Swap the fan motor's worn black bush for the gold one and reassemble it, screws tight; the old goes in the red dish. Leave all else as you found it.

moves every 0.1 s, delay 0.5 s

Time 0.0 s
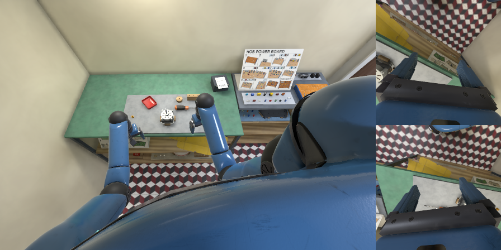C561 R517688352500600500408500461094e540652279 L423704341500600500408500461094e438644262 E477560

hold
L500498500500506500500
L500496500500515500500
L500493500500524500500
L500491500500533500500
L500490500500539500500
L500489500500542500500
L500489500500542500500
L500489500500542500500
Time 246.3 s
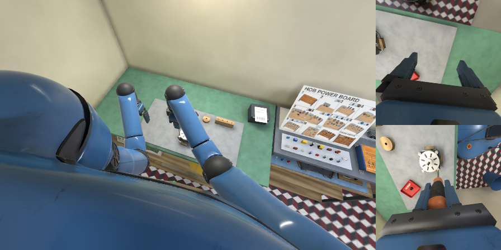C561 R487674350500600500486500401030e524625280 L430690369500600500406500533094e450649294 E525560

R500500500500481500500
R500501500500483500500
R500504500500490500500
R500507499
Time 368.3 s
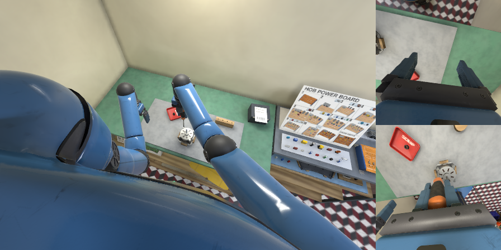C561 R493675366500600500596500471030e524612292 L430690369500600500406500533094e450649294 E525560

R501504500500525500500
R501504499500549500500
R501504499500557500500
R501504499500558500500
R501504499500558500500
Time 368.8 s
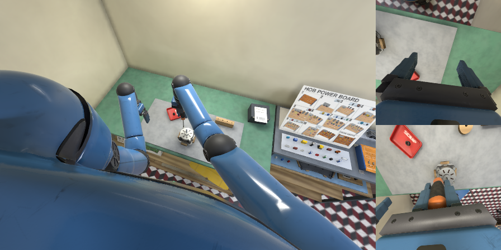C560 R493676366500600500597500475030e524611293 L430690369500600500406500533094e450649294 E525560

R500504499500558500500
R500504499500558500500
R500504499500558500500
R500504499500558500500
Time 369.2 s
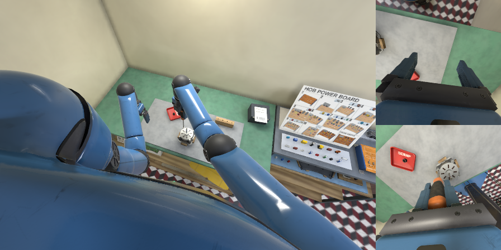C561 R493676366500600500568500427030e524611293 L430690369500600500406500533094e450649294 E525560

R500504499501558500500
R500504499501558500500
R500504500500558501500
R500504500500558501500
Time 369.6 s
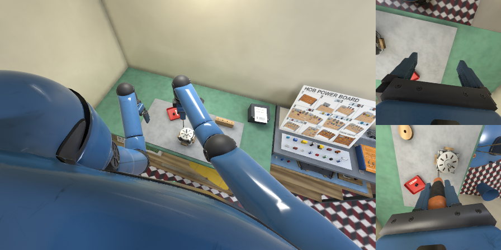C561 R493676366500600500488500401030e524612293 L430690369500600500406500533094e450649294 E525560

R499504500501559500500
R499504500501559500500
R500504501501556500500
R500504501501543500500
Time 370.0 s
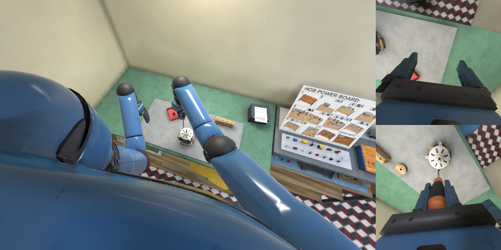C561 R493676366500600500416500445030e524612292 L430690369500600500406500533094e450649294 E525560

R500504501501529500500
R501504501501523500500
R500500501500492500500
hold
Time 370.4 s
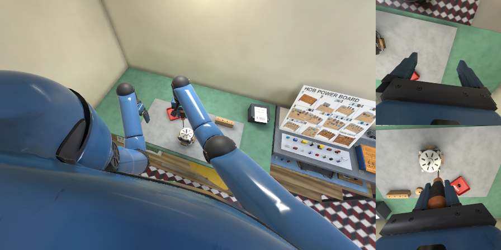C561 R493676366500600500404500528030e524612292 L430690369500600500406500533094e449649294 E525560

hold
hold
hold
R500497500 L510500502499495497460
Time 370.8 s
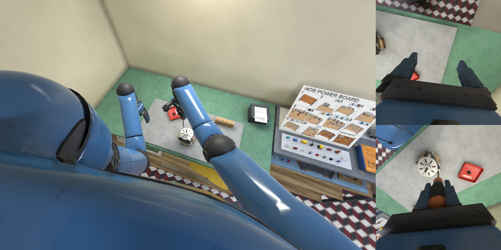C560 R493676366500600500428500569030e523612293 L430690369500600500406500533094e450649294 E525560

R500494500 L520500505498489493460
R501492500 L529500507497483490460
R501493500 L537500508496479487500
R500496500 L542499509494478485460
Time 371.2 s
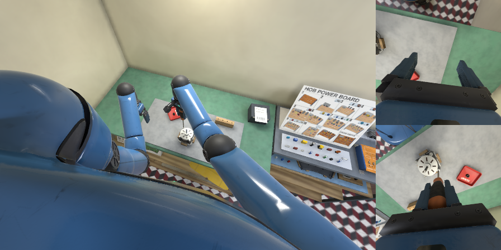C561 R493676366501600500419501558030e523611292 L430690369500600500406500533094e450649294 E525560

R500497500 L544497509492477485473
R503494500500499501500 L545495509490477485500
R507490502501498503500 L545494508488478485500
R515493505502497506500 L545493507485479486500
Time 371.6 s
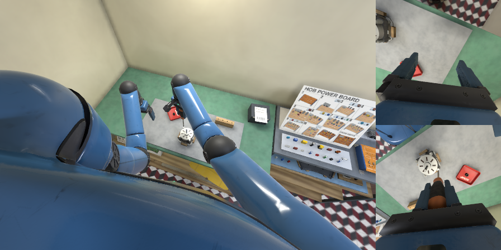C561 R493674365500600500419500558030e524612292 L441690372512599497402512514084e450648296 E525560

R525498508503495508500 L544491506483480486500
R536503511505492511500 L543489505482481487500
R544505513506490514500 L542488504480482488500
R545507512507490514500 L541487503478484488500
